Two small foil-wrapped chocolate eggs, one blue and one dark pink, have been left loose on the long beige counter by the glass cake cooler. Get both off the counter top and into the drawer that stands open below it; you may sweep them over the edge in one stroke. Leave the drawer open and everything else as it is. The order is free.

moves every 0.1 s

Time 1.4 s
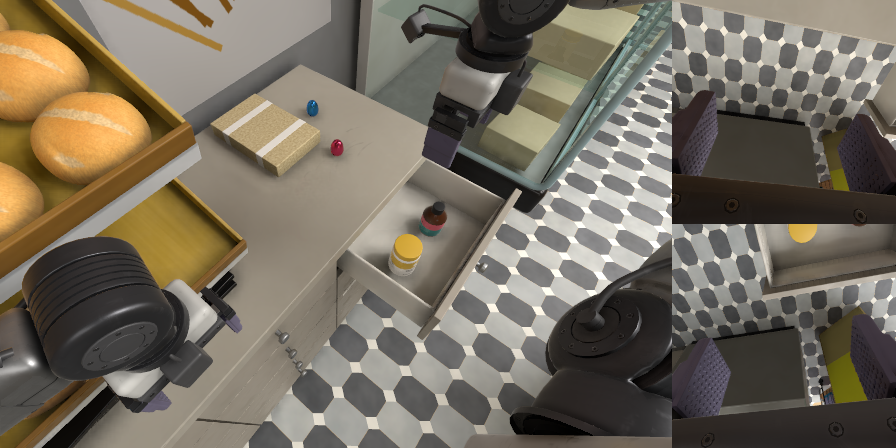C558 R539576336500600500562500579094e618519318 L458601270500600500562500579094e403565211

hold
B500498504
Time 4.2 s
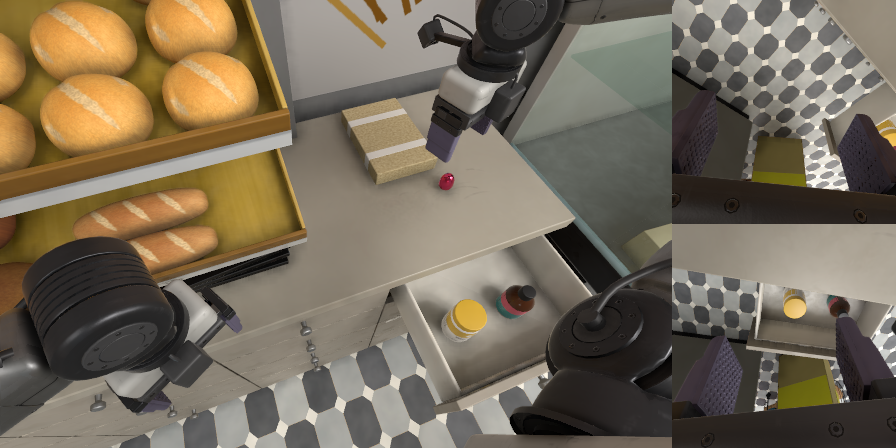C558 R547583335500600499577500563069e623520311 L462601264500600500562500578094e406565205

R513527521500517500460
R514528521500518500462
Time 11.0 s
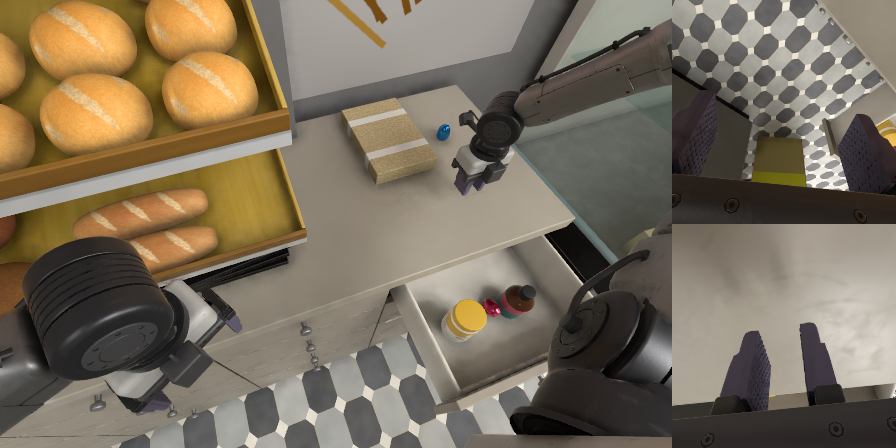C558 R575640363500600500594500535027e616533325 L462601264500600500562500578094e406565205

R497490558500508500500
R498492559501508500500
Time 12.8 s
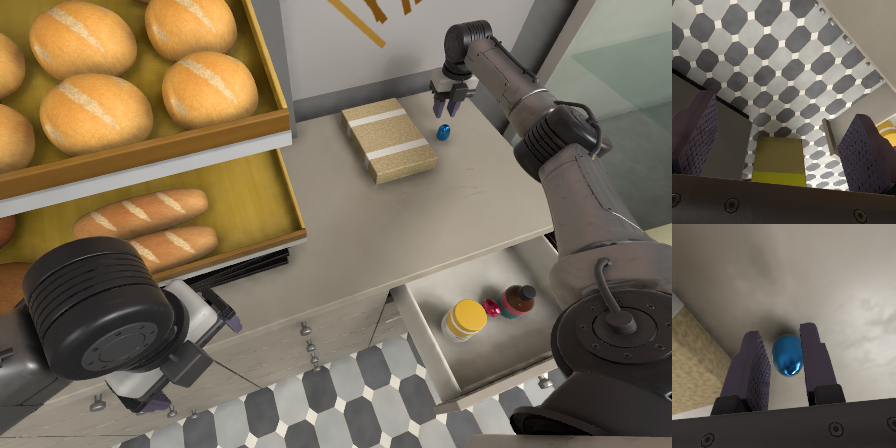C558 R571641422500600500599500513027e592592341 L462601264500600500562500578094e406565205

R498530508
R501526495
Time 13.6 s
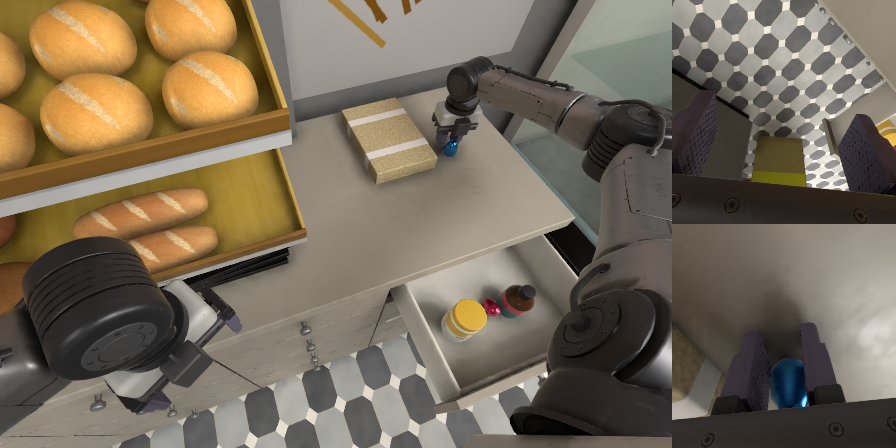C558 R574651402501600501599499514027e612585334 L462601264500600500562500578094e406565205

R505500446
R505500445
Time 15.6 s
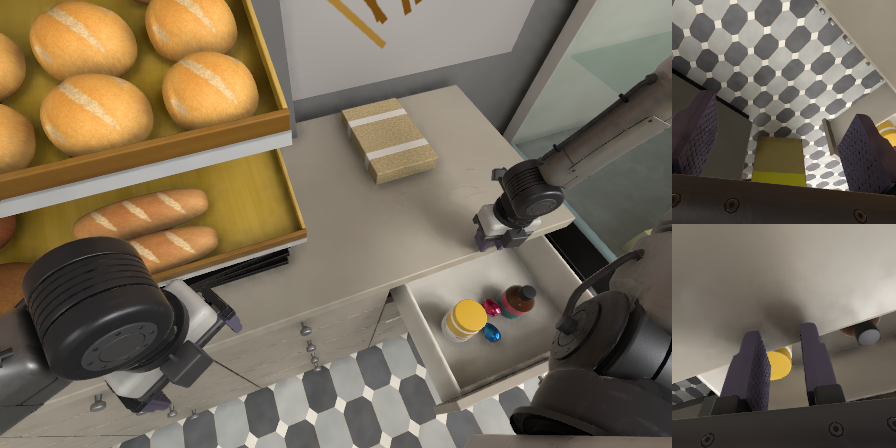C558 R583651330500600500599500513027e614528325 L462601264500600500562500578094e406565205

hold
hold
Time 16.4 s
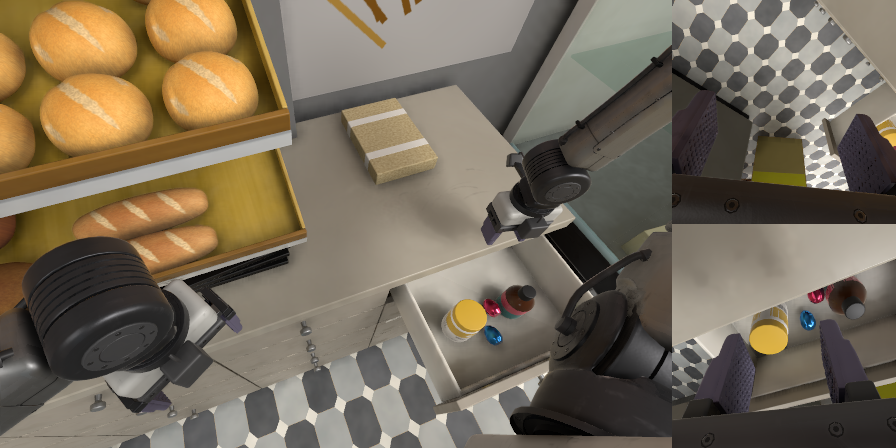C558 R584636327500600501599500513057e607513318 L462601264500600500562500578094e406565205

R502472494500500500540e477467484
R501478495500500500533e488477484
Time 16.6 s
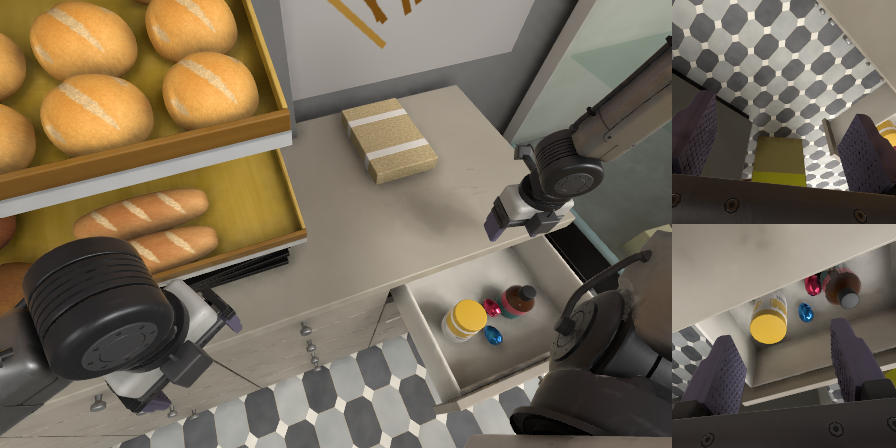C558 R585630326500600501599500513069e601506315 L462601264500600500562500578094e406565205

R501488497e497489489
Re500496496
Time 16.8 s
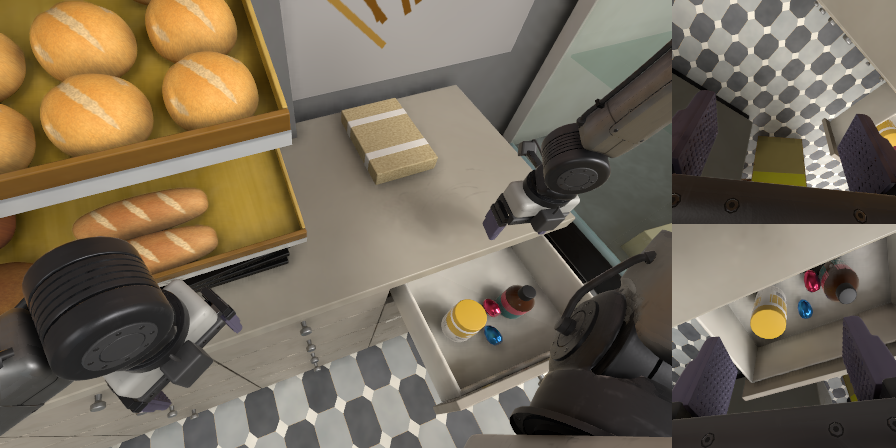C558 R585628325500600501599500513087e601503312 L462601264500600500562500578094e406565205

hold
hold
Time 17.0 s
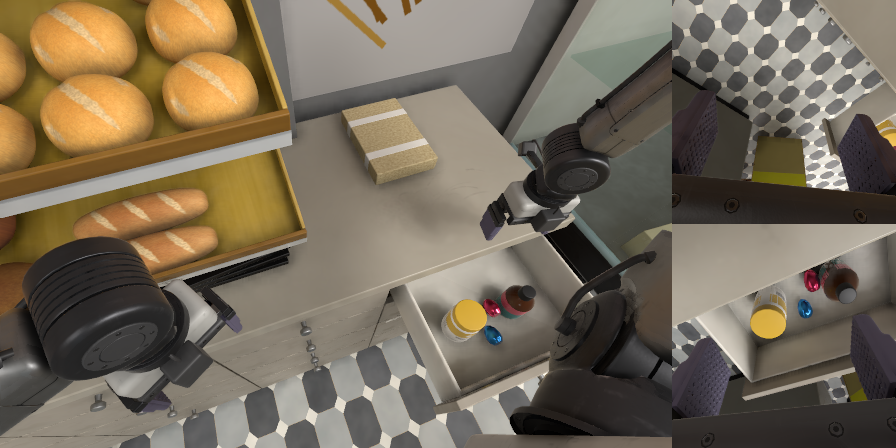C558 R585628325500600501599500513094e601503312 L462601264500600500562500578094e406565205

hold
hold
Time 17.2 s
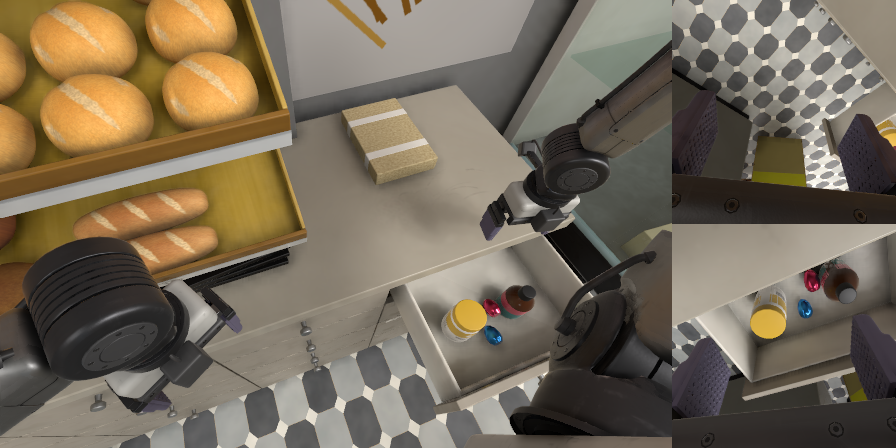C558 R585628325500600501599500513094e601503312 L462601264500600500562500578094e406565205

hold
hold
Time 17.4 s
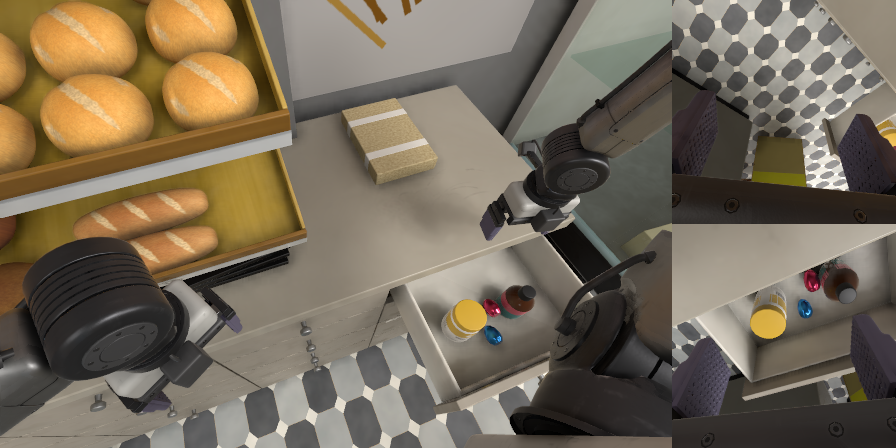C558 R585628325500600501599500513094e601503312 L462601264500600500562500578094e406565205

hold
hold
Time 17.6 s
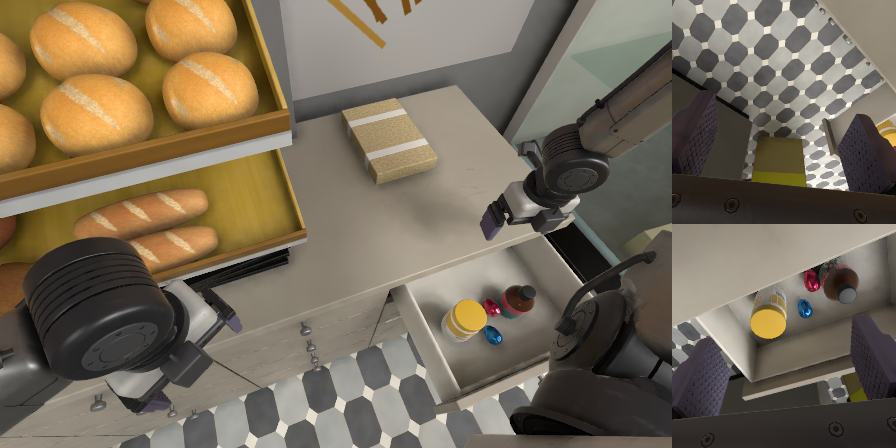C558 R585628325500600501599500513094e601503312 L462601264500600500562500578094e406565205

hold
hold
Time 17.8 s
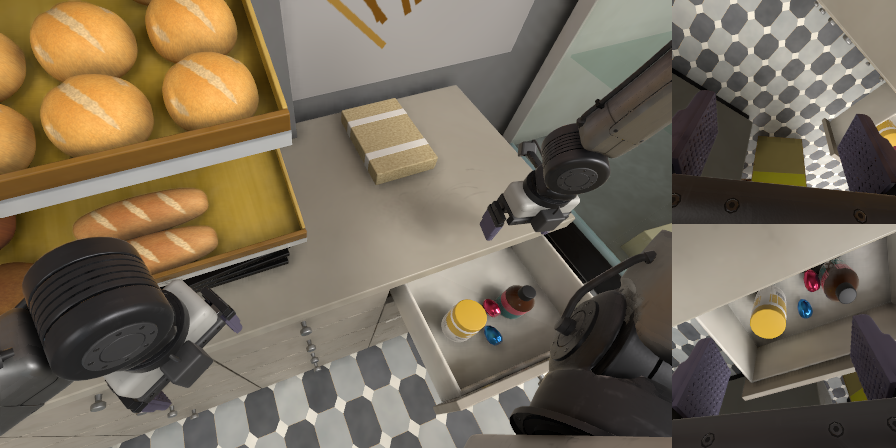C558 R585628325500600501599500513094e601503312 L462601264500600500562500578094e406565205

hold
hold
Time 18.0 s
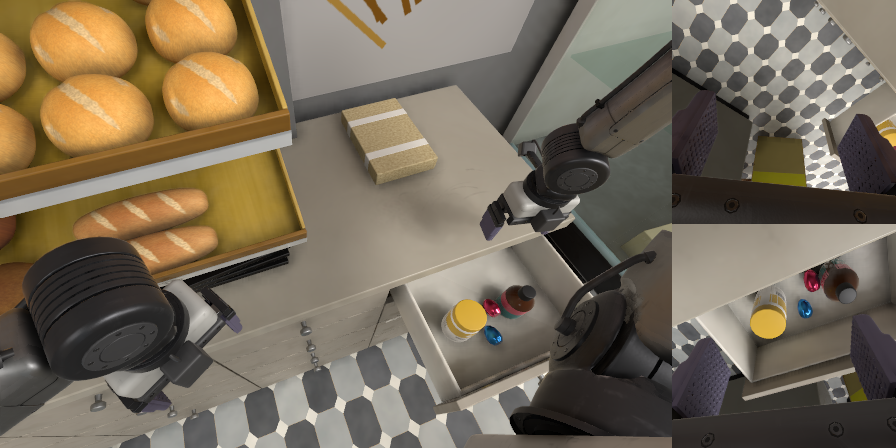C558 R585628325500600501599500513094e601503312 L462601264500600500562500578094e406565205

hold
hold
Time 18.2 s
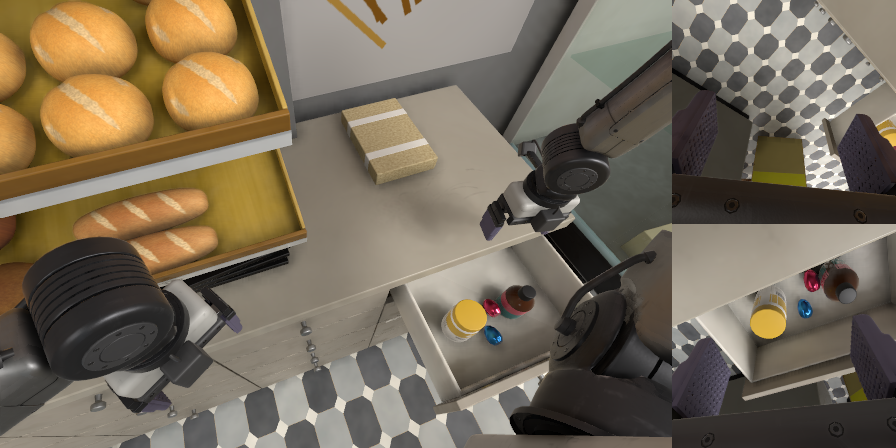C558 R585628325500600501599500513094e601503312 L462601264500600500562500578094e406565205

hold
hold
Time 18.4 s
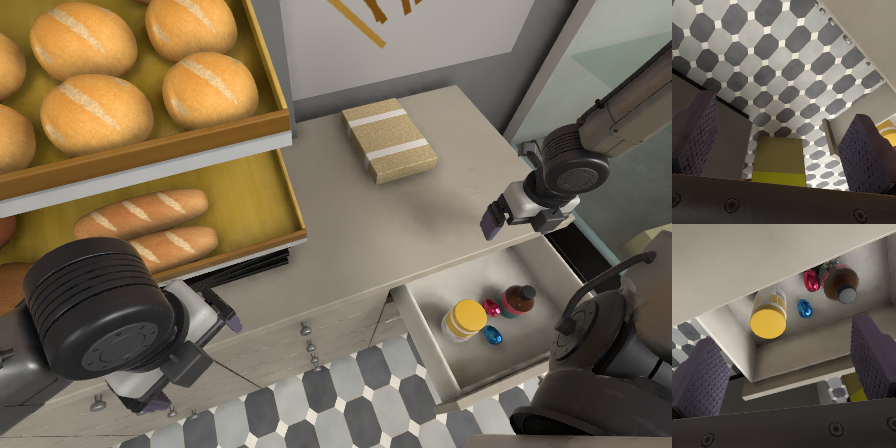C558 R585628325500600501599500513094e601503312 L462601264500600500562500578094e406565205

done
